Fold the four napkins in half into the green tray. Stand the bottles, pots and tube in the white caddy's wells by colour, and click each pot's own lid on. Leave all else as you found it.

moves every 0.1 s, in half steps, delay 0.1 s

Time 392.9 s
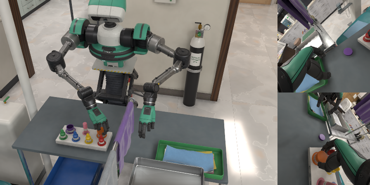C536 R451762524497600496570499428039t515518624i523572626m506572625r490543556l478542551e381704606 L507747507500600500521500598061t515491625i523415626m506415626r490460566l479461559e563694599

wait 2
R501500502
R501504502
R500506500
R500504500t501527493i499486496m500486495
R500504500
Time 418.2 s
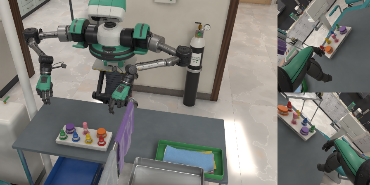C536 R374743568500600500497500400056t515511624i523582625m506582625r490540566l478539559e330692666 L473742547499600500557501582082t514502624i524405625m507405625r490460566l479461559e565692601

L535500495500490497500
L522500497
L507500500500498500500
hold
hold
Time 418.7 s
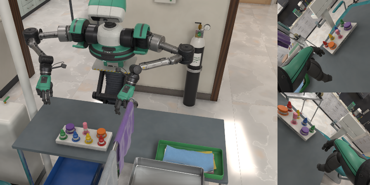C536 R374743568500600500497500400056t515511624i523582625m506582625r490540566l478539559e330692666 L479742547500600500552500585082t514502624i524405625m507405625r490460566l479461559e569691606

hold
hold
hold
hold
hold
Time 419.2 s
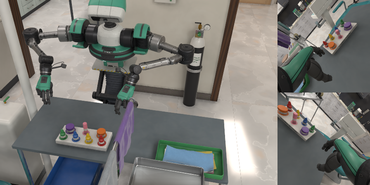C536 R374743568500600500497500400056t515511624i523582625m506582625r490540566l478539559e330692666 L479742547500600500552500585082t514502624i524405625m507405625r491460566l479461559e569691606

hold
hold
hold
hold
hold
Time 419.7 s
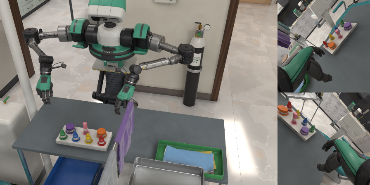C536 R374743568500600500497500400056t515511624i523582625m506582625r490540566l478539559e330692666 L479742547500600500552500585082t514502624i524405625m507405625r491460566l479461559e569691606

done
